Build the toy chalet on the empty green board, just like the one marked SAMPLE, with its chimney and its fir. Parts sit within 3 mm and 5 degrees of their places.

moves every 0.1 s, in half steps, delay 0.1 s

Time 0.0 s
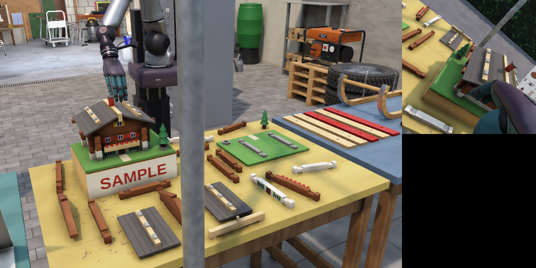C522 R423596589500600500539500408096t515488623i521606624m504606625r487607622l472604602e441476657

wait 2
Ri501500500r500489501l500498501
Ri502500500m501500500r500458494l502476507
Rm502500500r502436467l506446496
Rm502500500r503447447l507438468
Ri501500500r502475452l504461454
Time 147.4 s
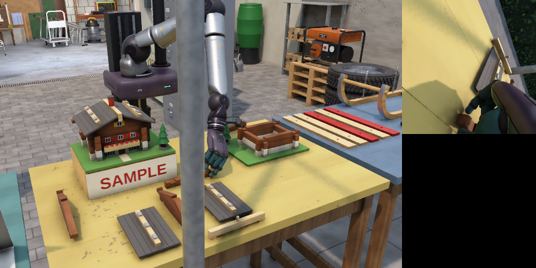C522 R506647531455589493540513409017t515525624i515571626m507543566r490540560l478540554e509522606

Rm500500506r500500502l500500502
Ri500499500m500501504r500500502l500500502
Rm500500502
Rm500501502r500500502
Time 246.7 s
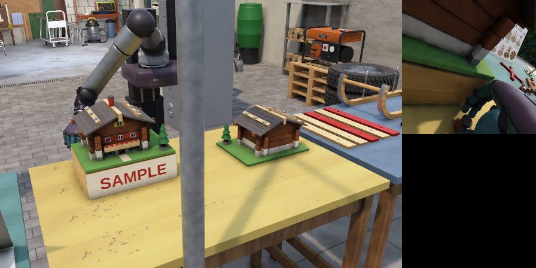C522 R389645559498598483488483402016t515532625i524563626m506564625r490540566l478539559e446533589

R500510502t500505500i500494500m500495500
Rt500505500i500494500m500495500
Rt500500499i500494500m500500499
Rt501508497i499496498m500496498r500500499l500500499
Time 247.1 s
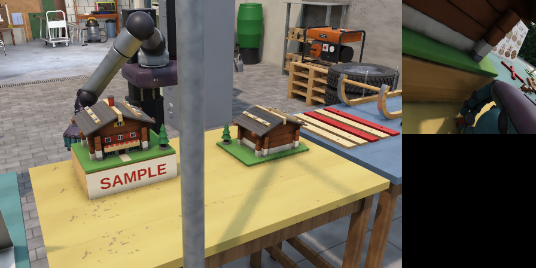C522 R389646559498598482488482402012t515533625i524558626m506561625r490540566l478539559e446534588

Rt502517493i498493496m500492496r500500497l501500498
Rt502522492i498493496m500491496l501500497
Rt502516495i499494498m500493498r500500497
Rt501515495m499493497r500500497l501501497
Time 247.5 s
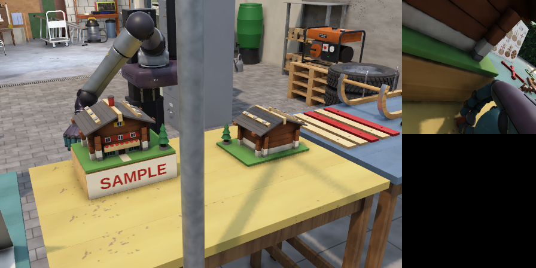C522 R389647559498598483488482402009t515535624i524559625m506561625r490540563l479539557e446534588

R500494502r500500497
R500484502i498492497m499492496r500500497l500501498
R500466502r500500497l500500498
R500442502
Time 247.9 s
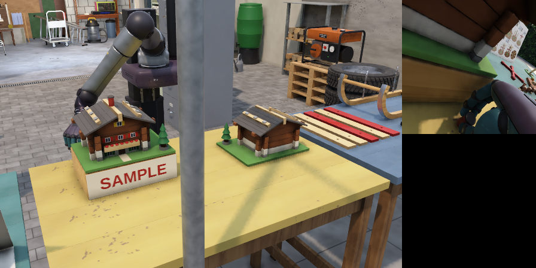C522 R389644559498598483488482402009t515536624i524558625m505560625r490540560l479540554e446533589

R500420502t501515495i499494498r500501497l500501498
R500402502
R500394502e526414544
R500388502r500501499l500501499
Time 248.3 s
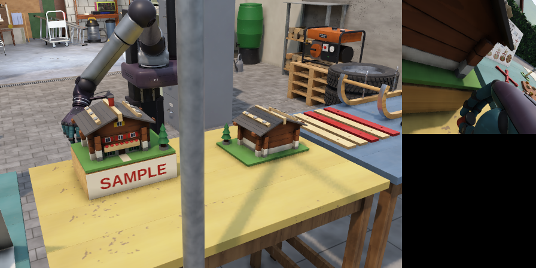C522 R389628559498598482488482402008t516536624i524558625m505561625r490541557l479541552e449520594

R500388504
R500386502
R500388504t500514495i498494498m501492497r499501499
R502388502e524424568
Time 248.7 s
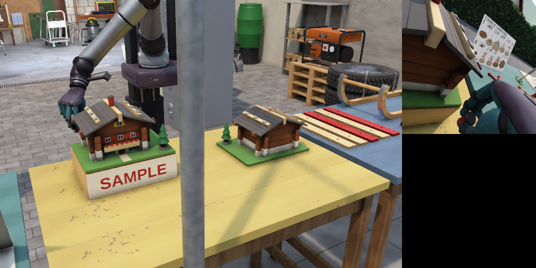C522 R389609559498598482488482402009t515536624i524558625m506561625r490542557l478542551e453506604

R510388504502496500500
R524390506502488500500
R548394510502478500500
R574404516500466500500
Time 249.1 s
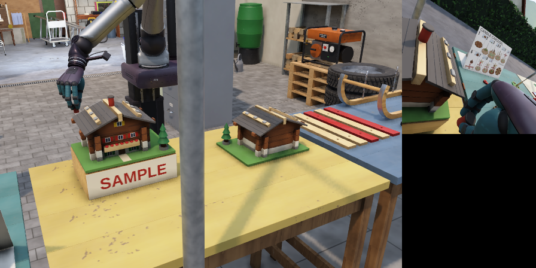C522 R394591559499599483495483402009t515536624i524558625m506561625r490542556l478542551e457493617

R600418520500456500500
R616432523502448500500t501516494i498492497m499491496r500501499e524448592
R628448525502442500500t501518494i498491497m499490496
R634464525502440500500t501521492i498490496m499489495
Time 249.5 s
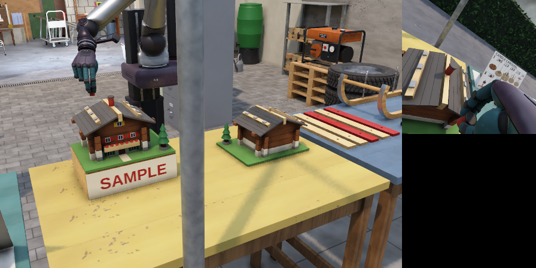C522 R411581562503599484520484403009t515536624i524558625m506561625r490543556l478542551e461484633

R638480525502438500500
R638496525502438498500
R640506525502436498500
R640512523502436498500
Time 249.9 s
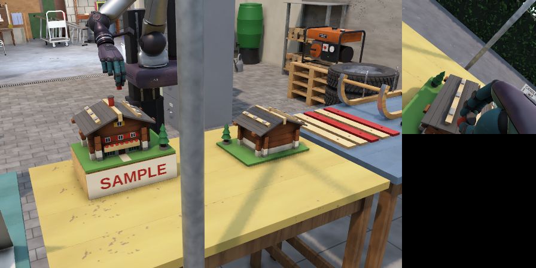C522 R434579566508599487553484416008t515536624i524558625m505561625r490543556l478542551e463480642

R640516523502436500500
R638516525502438500500t501517494i498493497m501490496
R640516525500438500500t501514495i499494498m501491496
R638518525500438500500t501517494i498492497m500490496
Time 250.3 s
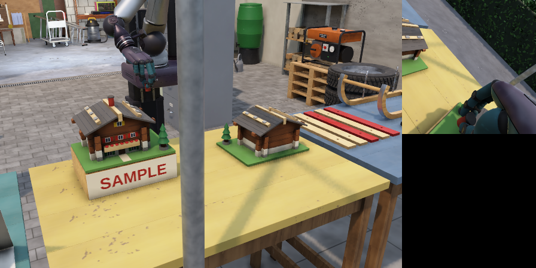C522 R458582569512599491579486441009t515536624i524558625m506561625r490543556l478542551e466480644

R640518523500438500500
R638518523502438500500i498492497
R640516525502438500500t501518493e546522484
R640516525500438500500t501519493i498491497m500489495
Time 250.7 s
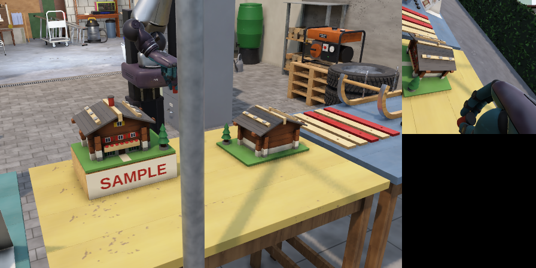C522 R484585573513599497596487477008t515536624i524558625m505561625r490543556l478542551e471483642

R640518525500438500500
R640518525500438500500
R638518525500438500500
R638516525500438500500t501520492
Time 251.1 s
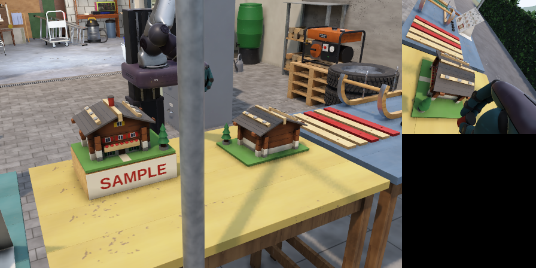C522 R505588576512599501599487508008t515536624i523558625m505561625r490543556l478542551e480487639

R638516525500438500500
R640516525500438500500
R640518525500438500500
R640518525500438500500
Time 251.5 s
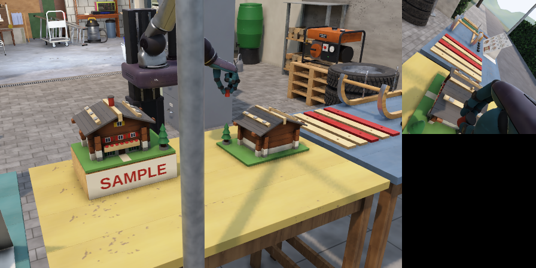C522 R532592581510599506588488546008t515536624i523558625m505561625r490543556l478542551e490495635

R638518525498438500500
R638516525498438500500
R630516523498442500500
R616518521500450500500
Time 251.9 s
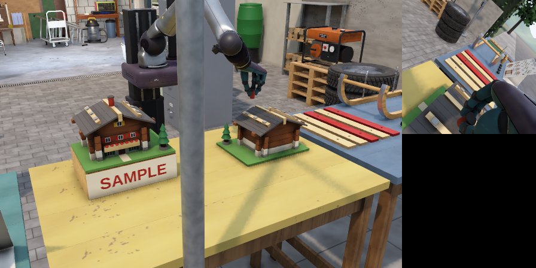C522 R555595584506599508566489574008t515536624i523558625m505561625r490543556l478542551e501507630

R590522518500460500500
R560524512500472498500
R534524508500484498500
R514522504
